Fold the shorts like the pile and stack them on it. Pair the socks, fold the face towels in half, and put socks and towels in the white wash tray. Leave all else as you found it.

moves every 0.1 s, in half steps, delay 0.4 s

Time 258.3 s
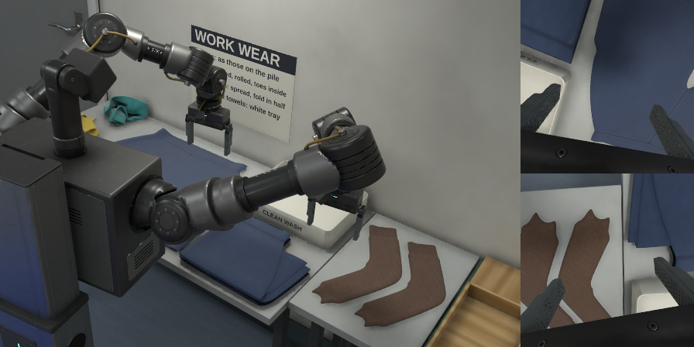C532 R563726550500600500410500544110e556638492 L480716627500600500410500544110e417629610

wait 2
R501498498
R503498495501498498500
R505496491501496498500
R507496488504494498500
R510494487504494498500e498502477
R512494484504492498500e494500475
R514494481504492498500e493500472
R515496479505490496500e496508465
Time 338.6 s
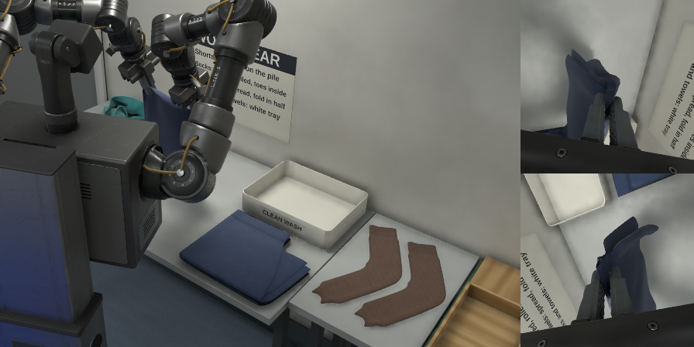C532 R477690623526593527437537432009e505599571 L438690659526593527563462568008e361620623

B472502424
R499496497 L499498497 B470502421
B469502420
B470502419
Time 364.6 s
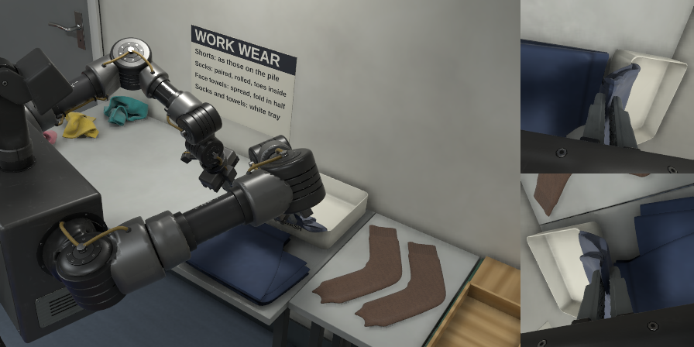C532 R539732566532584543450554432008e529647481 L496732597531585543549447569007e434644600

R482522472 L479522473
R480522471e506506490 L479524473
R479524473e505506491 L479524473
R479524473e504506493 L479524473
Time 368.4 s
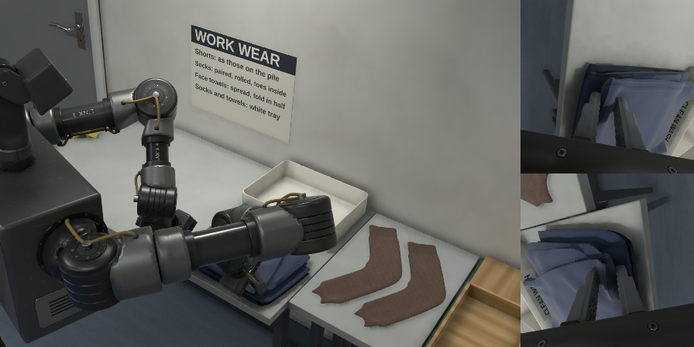C532 R516757533532584544451554432044e536661472 L473757564532584544549446568040e452655575

hold
R496492495496500502509 L496494495496500502509
R494486491492500505518 L492486490494500506519
R494476491491500506500 L492476490491500506500
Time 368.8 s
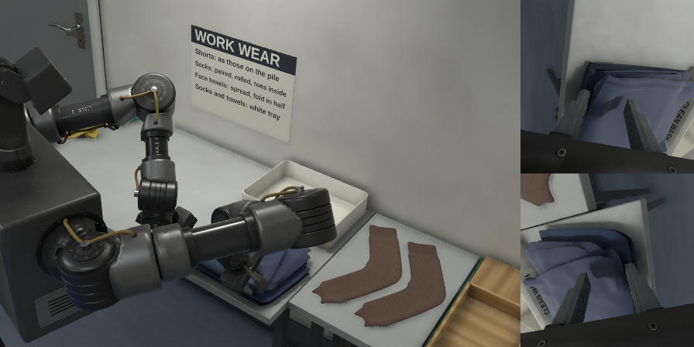C532 R516756533531585543450553432044e535659472 L473756564531585543549447569044e451654576

R496470495491500506507 L494472494491500506503
R500464500489500507500 L501464503488500509500
R509456505484500511492 L501458510485500512491
R518446513483500513500 L505446522483500513500e451448564
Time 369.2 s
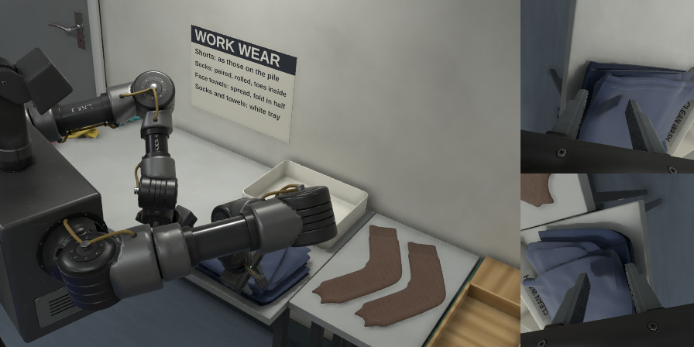C532 R516755532530587540449550430058e535656472 L473754563530586541551450570062e450651578

R528436520483500513496 L509438531481500512488e443444566
R536426525483500513500 L513424543481500512500
R539424529483500513500 L516424547483500513500
R527448521488500509500e485462505 L512448533
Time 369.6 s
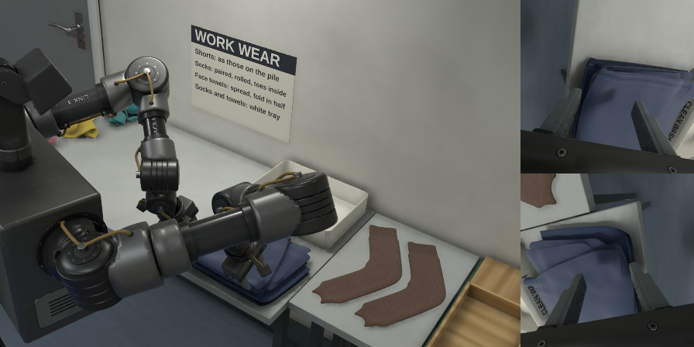C532 R517745533523592531446539425054e534647471 L473745564523592532554461574063e443644587

R511478509e490478505 L505480515495500504500
Re496494502 L500498500
hold
hold
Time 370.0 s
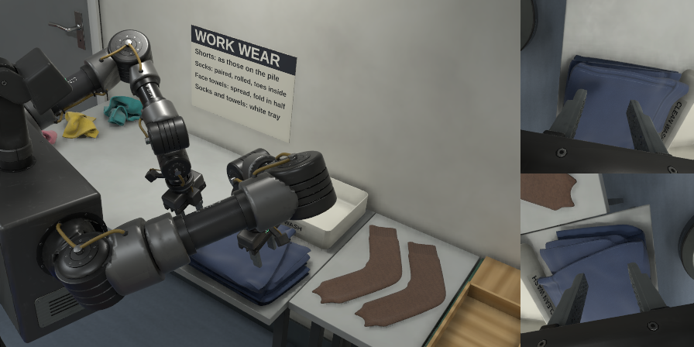C532 R523733537516596522444527422050e531637471 L475733572516596522556473578051e432634598

hold
hold
L498502499
L498502499
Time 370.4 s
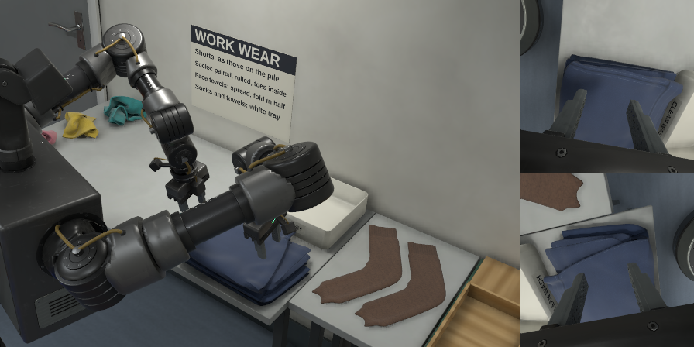C532 R524732537515597521443526422050e530636471 L475732573515597521557474578051e431634599

hold
hold
B501500499
B508500495
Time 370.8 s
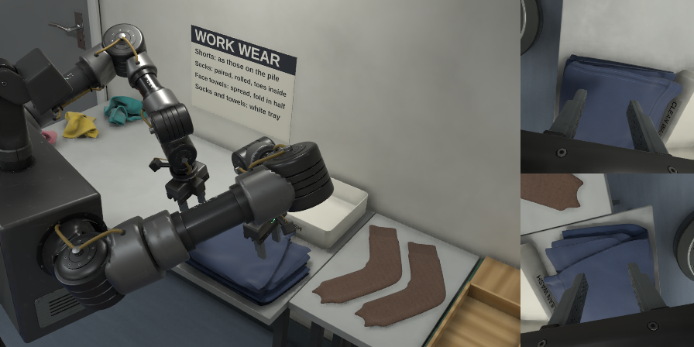C532 R524732537515597521443526422050e530637471 L475732573515597521557474578051e431634599

B522500487
R503502502 B538499478
B551499470
L510506504 B558498466
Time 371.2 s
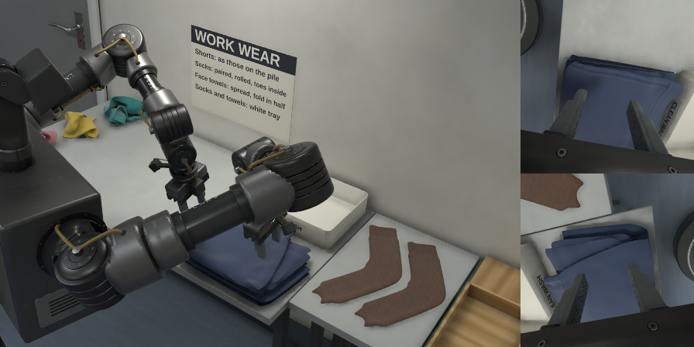C532 R525731537516597521443526422050e531637471 L477731573516596521557474578051e433634599

B561498465
R499498497 B557498466
B550499471
B537499479
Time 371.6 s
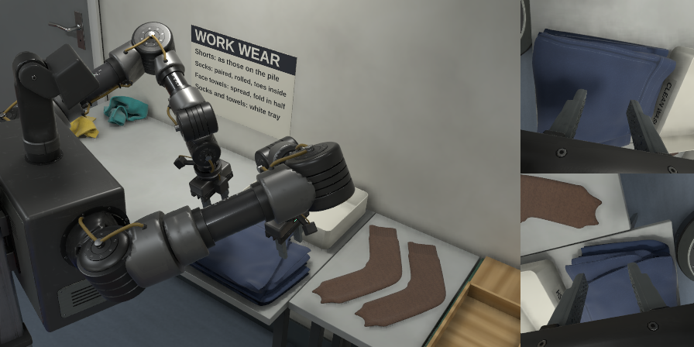C532 R547732539517597519436526427050e545636472 L502732578517597519564474573051e457634607

B523500487
R493496500
hold
hold
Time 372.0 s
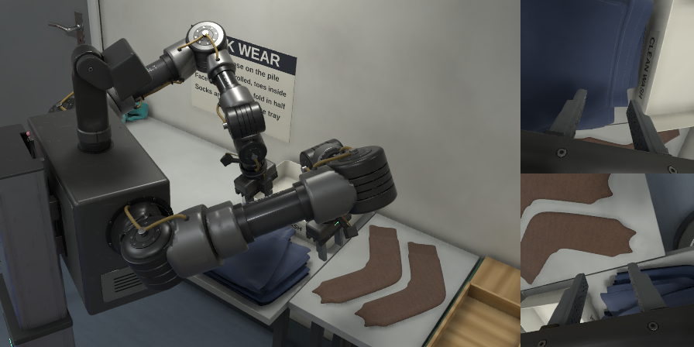C532 R567732538518597518431525432050e560636471 L525732581518597518569474567051e483634613

hold
L503502502
hold
hold
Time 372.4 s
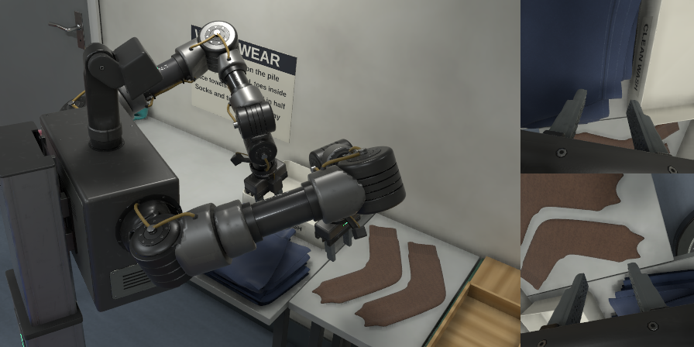C532 R566731538519597518431526433050e561636472 L524732581519596518569474567051e486634614

hold
R522518490497506505497
R548540480494514510494
R564554472492518514500
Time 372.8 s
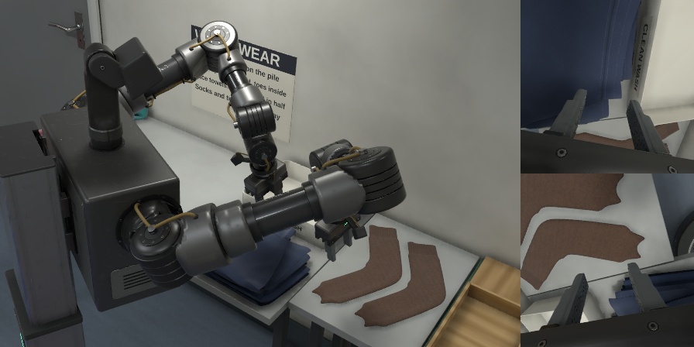C532 R567732538519597518431526433050e561637472 L525732581519597518569474567051e486634614

R562552472491518511497
R559548473491516511500
R559548473491518511497
R561548474493518512500
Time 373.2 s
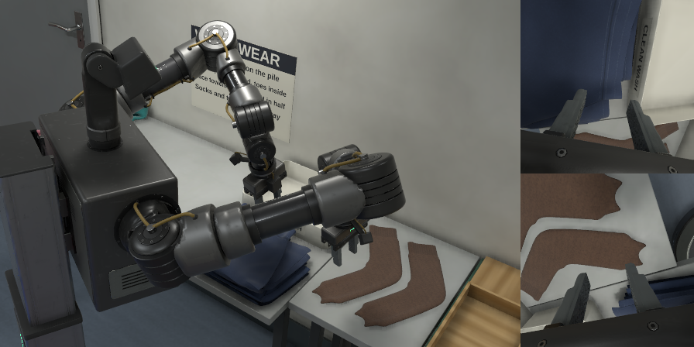C532 R576739534513598512424518438042e563642471 L525732581519597518569474567051e486634614

R561550474493518512497
R561550474491516511500
R554546477491516511500
R534528486e501540522
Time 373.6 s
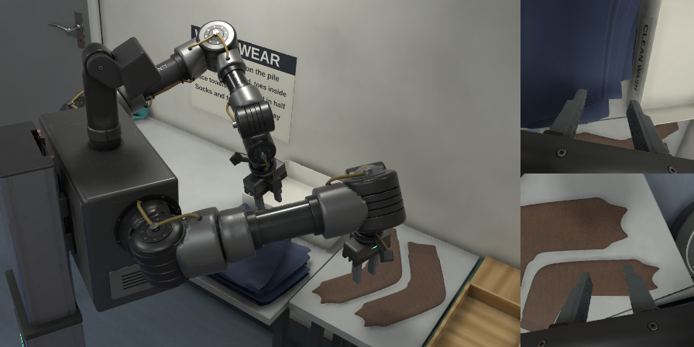C532 R587749529506600505416508447036e565650473 L525732581519597518569474567051e486634614

R513510494
R501500498
hold
hold
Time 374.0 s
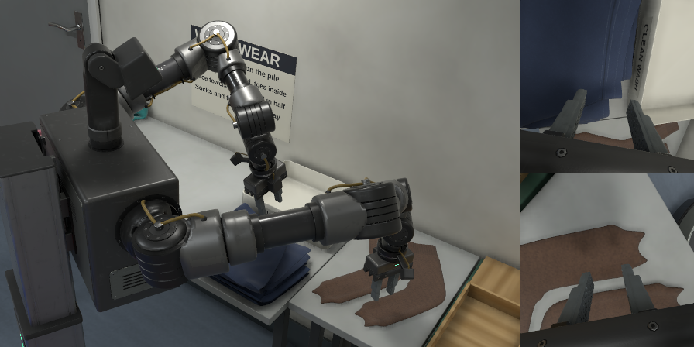C532 R596756525500600500411500454036e565659478 L525732581519597518569474567051e486634614

R503522502
R506544501
R506554499499502502500
R504544498
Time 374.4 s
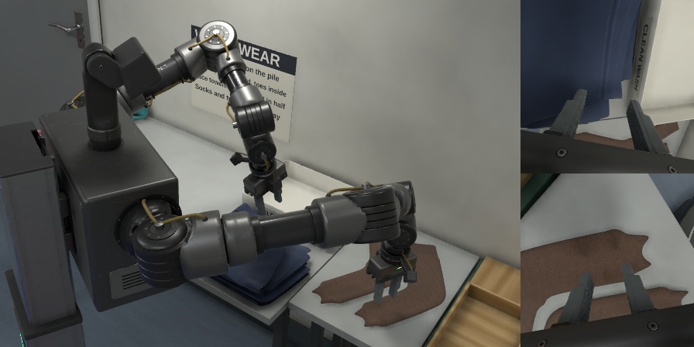C532 R596757525500600500411501454036e566660478 L525732581519597518569474567051e486634614

R501532498500500500500
R500522500e501526498
R500516500
R500512500
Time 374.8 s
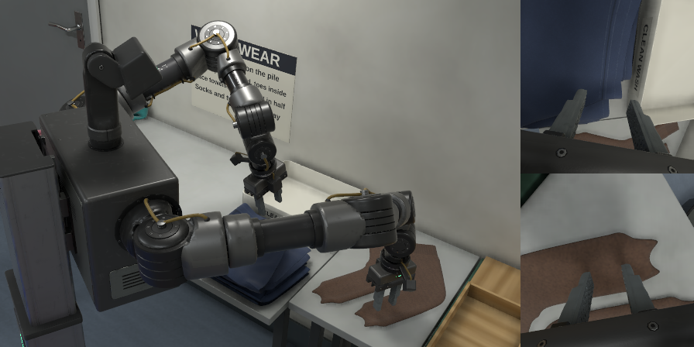C532 R597765525499600500411499455036e565666480 L525732581519597518569474567051e486634614

R500506500
hold
hold
hold
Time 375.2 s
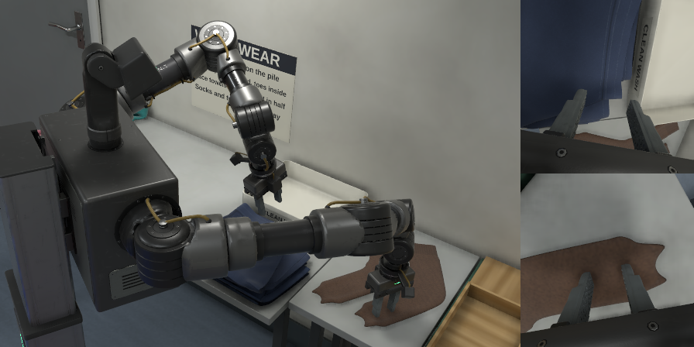C532 R597769525500600500411500454036e566670480 L525732581519597518569474567051e486634614

R500504500500500500492
hold
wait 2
R498504499500500500493
hold
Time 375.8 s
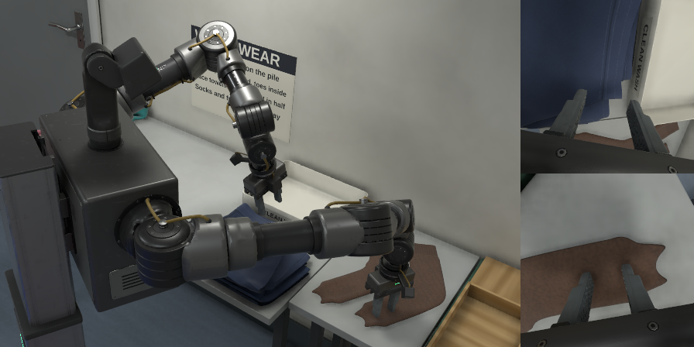C532 R598769525500600500411500454028e566670480 L525732581519597518569474567051e486634614

hold
hold
R498504499499500502492
hold
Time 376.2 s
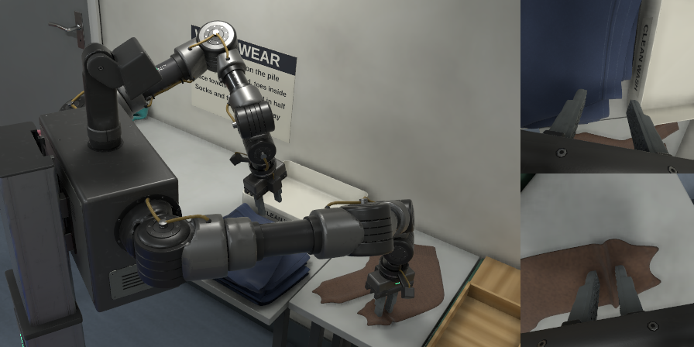C532 R597769525501600500411501454021e566670480 L525732581519597518569474567051e486634614

hold
R500504500
R500504500500500500493
R500504500500500500493
hold
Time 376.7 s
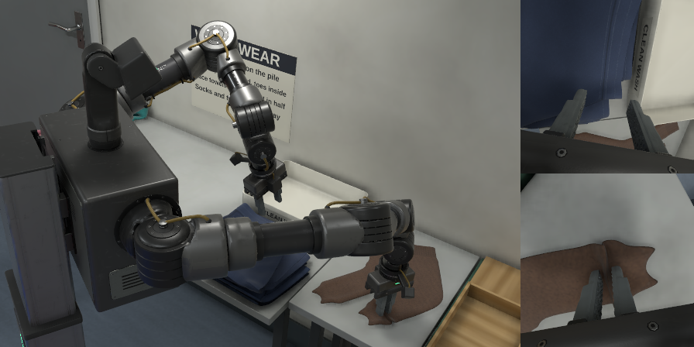C532 R597769525500600500411500454013e565670481 L525732581519597518569474567051e486634614

hold
hold
hold
hold
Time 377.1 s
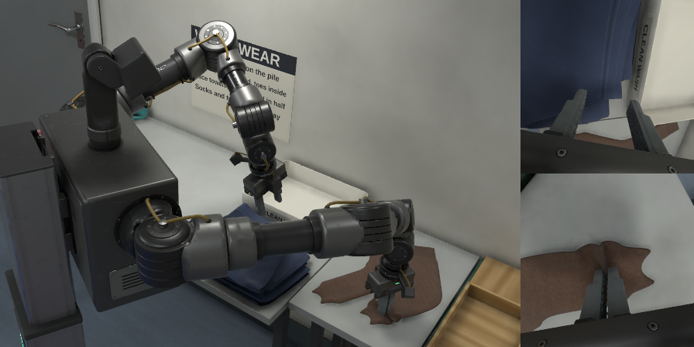C532 R597769525500600500411500454004e565670481 L525732581519597518569474567051e486634614

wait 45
R504482500502500497500
R510462504503500495500
R512444507504500493500
R512440512504500493500
R513438513504500493500
R515436514502500492500
R516432517504500490500
R517424522506500487500
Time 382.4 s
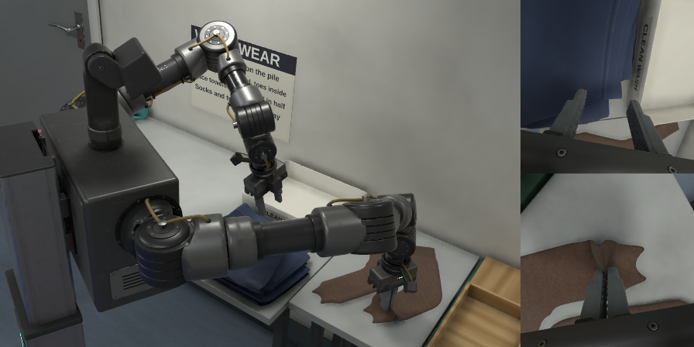C532 R600760526504600502411505454004e566664478 L525732581519597518569474567051e486634614

R519416526507500488500
R521406531507500488500e489442507
R523402535506500487500
R525400539506500487500
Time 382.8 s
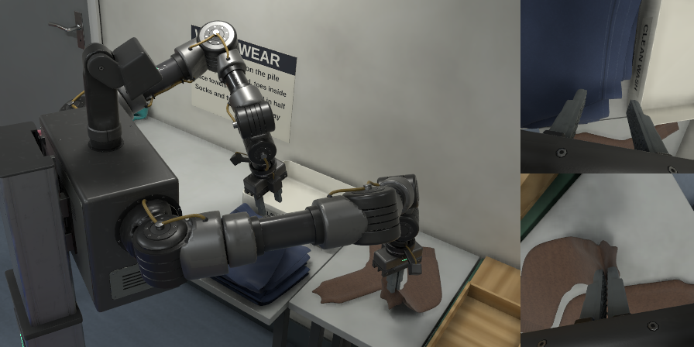C532 R602748529510599505411511455004e566656476 L525732581519597518569474567051e486634614

R524406541506500487500
R523410540506500487500
R524420538506500487500
R522432537507500488500
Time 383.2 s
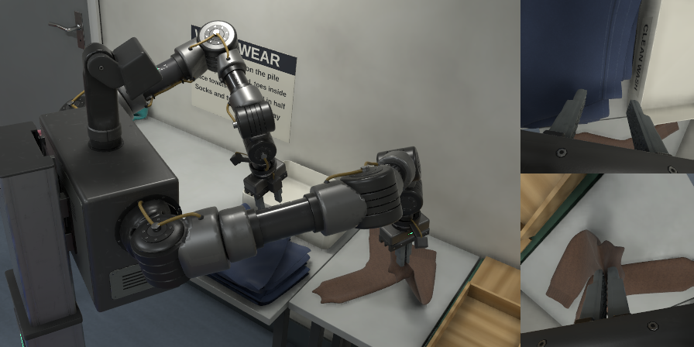C532 R607728536519598510413522456004e563645478 L525732581519597518569474567051e486634614

R517450537508500486500
R513466536506500487500
R498484541504500490500
R483496551
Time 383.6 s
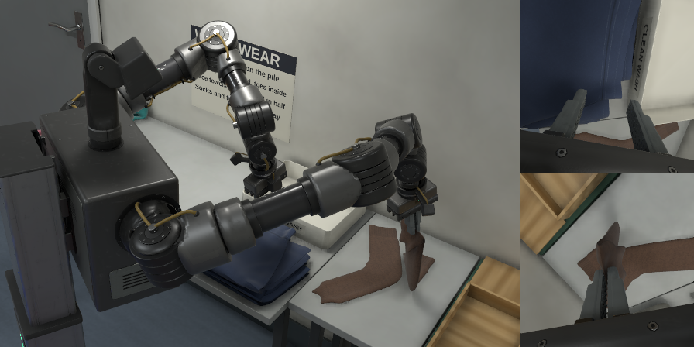C532 R611713543526596513415530457004e559638483 L525732581519597518569474567051e486634614

R461506563
R449508567e477498552
R449510560
R458512545
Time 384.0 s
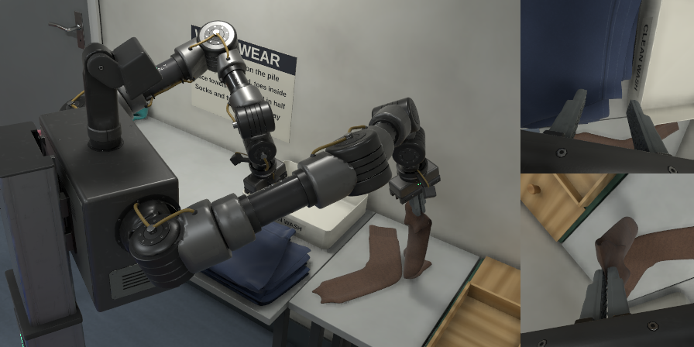C532 R612707552533593517417537458004e557637488 L525732581519597518569474567051e486634614

R475520522500500504500
R486528503498500508500
R492540490496500510500
R490550487495500509500
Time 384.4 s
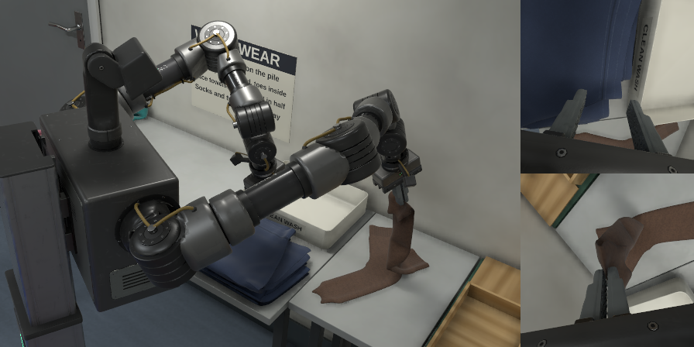C532 R603709564534593517417537458004e553637497 L525732581519597518569474567051e486634614

R484560483495500509500
R482566480495500509500
R480566479496500510500
R481566477496500510500
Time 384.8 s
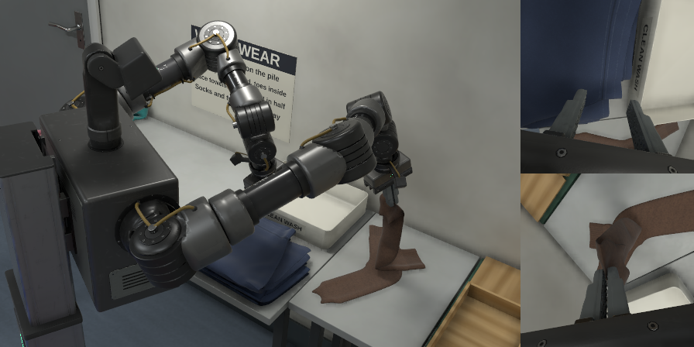C532 R600716563528595515416532457004e554641499 L525732581519597518569474567051e486634614

R480562479496500510500
R480558479495500509500
R479550480495500509500
R481546481495500509500
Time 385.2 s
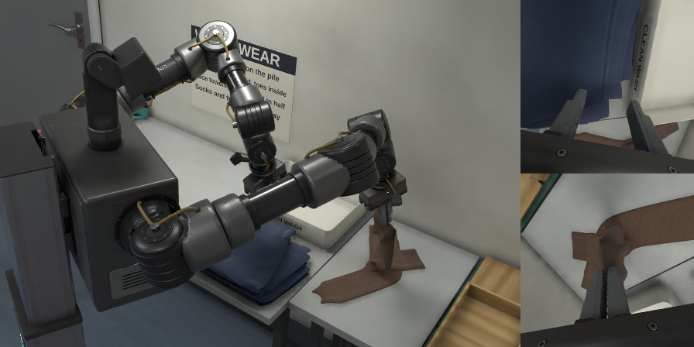C532 R596729559522597512414525456004e557648497 L525732581519597518569474567051e486634614

R478542482498500508500e506514494
R477542481498500508500e506514494
R476540483496500507500e506518490
R474540482495500509500
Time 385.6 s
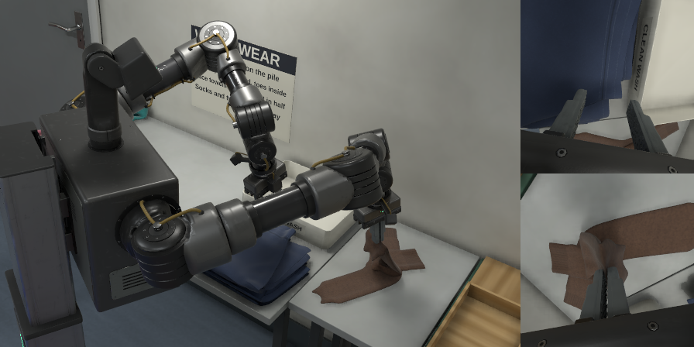C532 R593739556517598509413519456004e559654495 L525732581519597518569474567051e486634614

R473538483496500510500
R471538482496500510500
R471536482496500507500
R471534482496500507500
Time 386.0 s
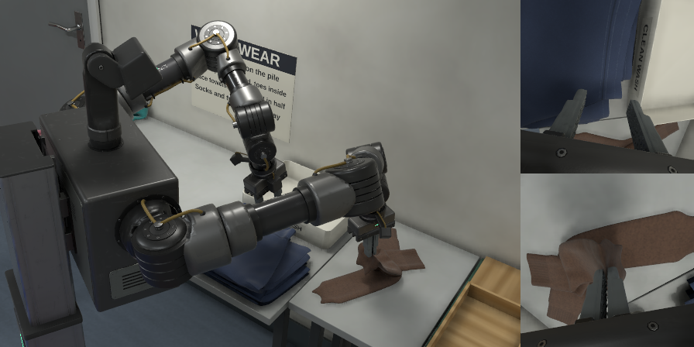C532 R589747552512599506412514455004e560658494 L525732581519597518569474567051e486634614

R468534483496500507500
R467532482496500510500
R467530482496500510500
R468526483496500507500
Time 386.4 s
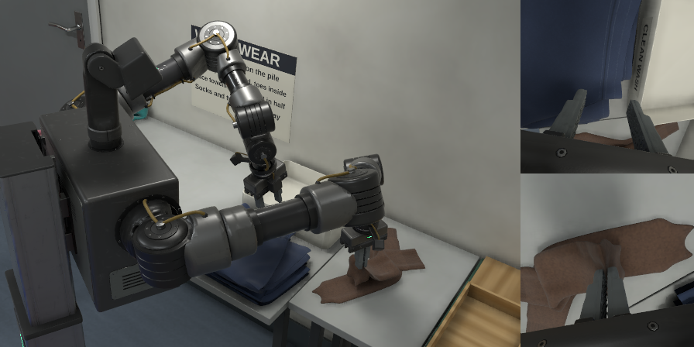C532 R582756548506600503411507455004e561662492 L525732581519597518569474567051e486634614

R479516489497500505500
R489506495
hold
hold
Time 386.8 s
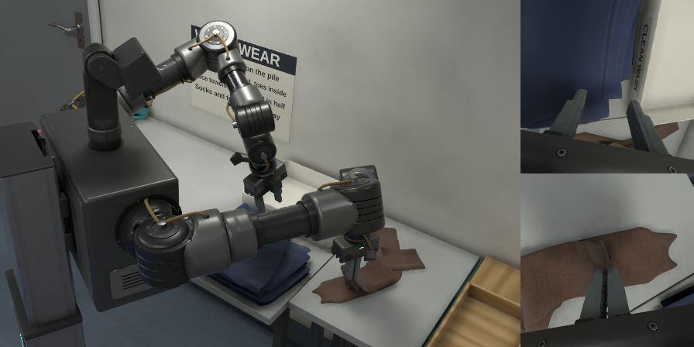C532 R576762545501600501411501455004e562666491 L525732581519597518569474567051e486634614

hold
R497480498496500507500
R492462498492500516500
R489452495489500521500
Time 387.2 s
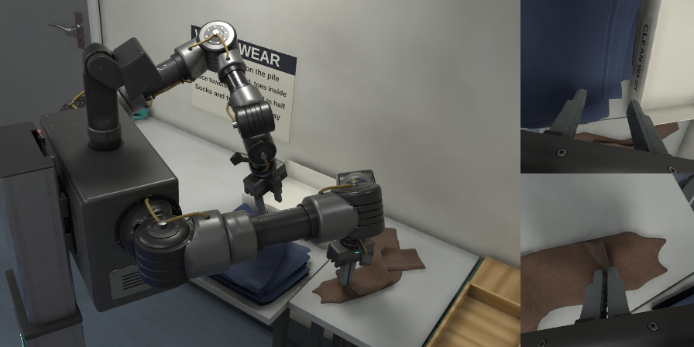C532 R575762544500600500411500455004e562667490 L525732581519597518569474567051e486634614

R484460492488500523500
R482472491488500523500e481478538
R480482490488500523500e479482541
R475492487488500523500e482492536
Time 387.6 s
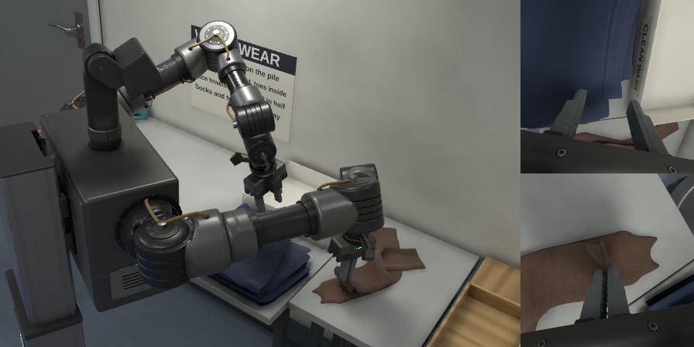C532 R574757543491599495411490455004e561664493 L525732581519597518569474567051e486634614

R467500485488500523500
R467508482488500523500
R470510484489500521500e486512531
R483516490e493508519
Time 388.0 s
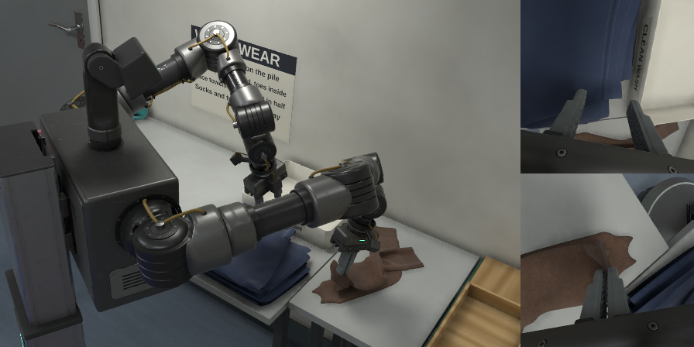C532 R569753541474596487415470457004e558660500 L525732581519597518569474567051e486634614

R495520497499500502500
R500526500503500495500
R502530501504500490500
R508530502509500482500
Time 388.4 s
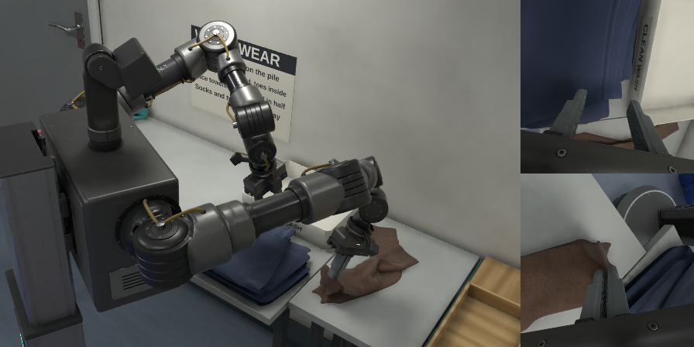C532 R564754539463591481419459459004e555663505 L525732581519597518569474567051e486634614

R515528507514500473500
R521524511517500468500
R527522514517500466500
R530522516517500466500
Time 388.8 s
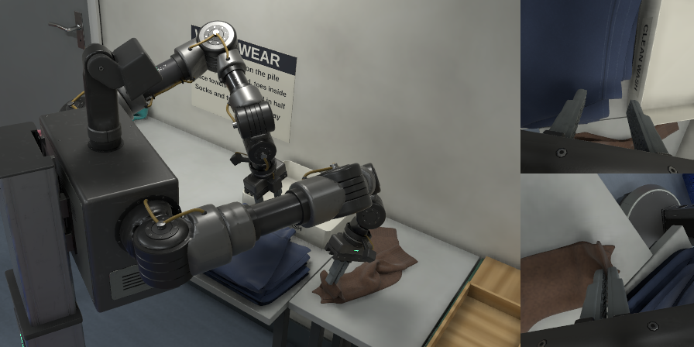C532 R565761539471595485416468457004e557665502 L525732581519597518569474567051e486634614

R531520519517500468500
R521512511513500480500
hold
hold
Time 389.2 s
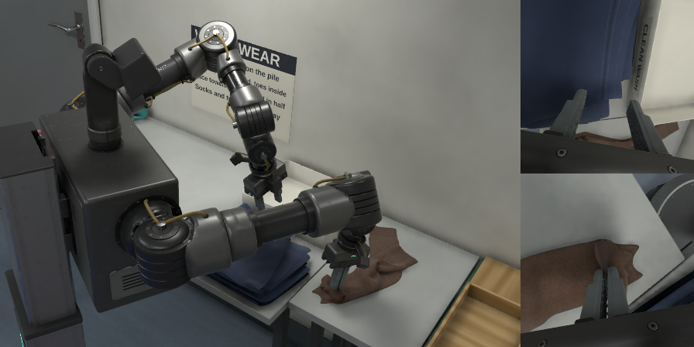C532 R570765541491599495411489455004e561665493 L525732581519597518569474567051e486634614

hold
R502496501
R514480508501500494500
R527462514504500490500
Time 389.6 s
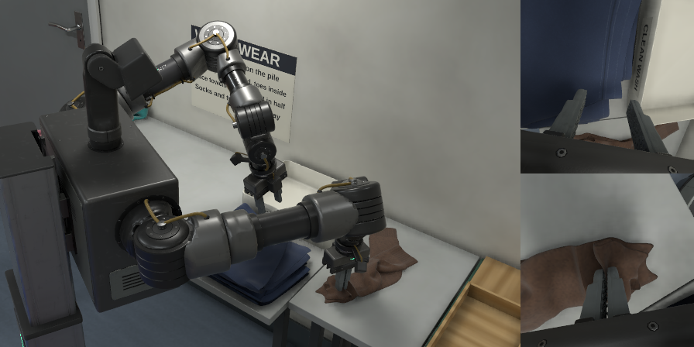C532 R572766543500600500411500455004e562666490 L525732581519597518569474567051e486634614

R533450518506500487500
R536450518506500487500
R540452520506500487500
R541454521507500488500
R546452524507500488500
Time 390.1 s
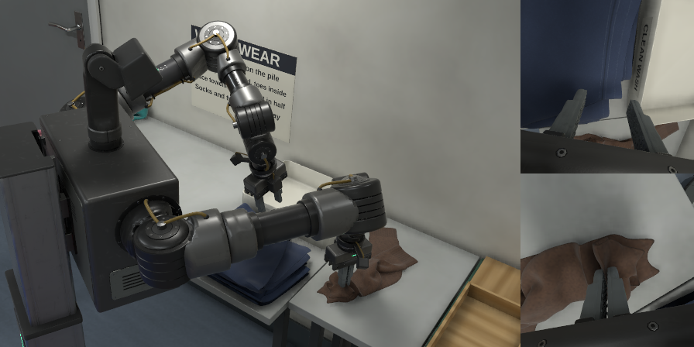C532 R577760545505600502411505455004e562662490 L525732581519597518569474567051e486634614

R551450524506500487500
R557446530507500485500
R557448530507500485500
R559450529507500485500
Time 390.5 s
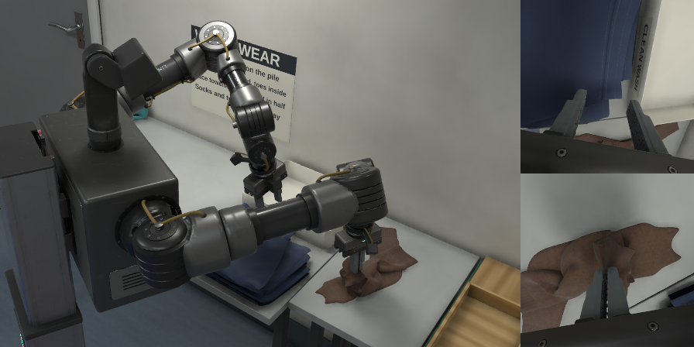C532 R583752548512599506412514455004e561656490 L525732581519597518569474567051e486634614

R554456526507500485500
R541466521507500485500
R529478513508500486500
R511494505506500490500
